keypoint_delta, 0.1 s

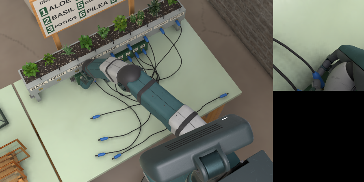R -222 1656 827, 25 76 60, -67 58 -46, 2, tips 18 34 106, 19 56 108, 7 45 63. Base. Camera 1684, -1 91 42, 100 1 0

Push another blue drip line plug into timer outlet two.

R494499508497503498503498503t501516491i503482488m500500500 B500500500
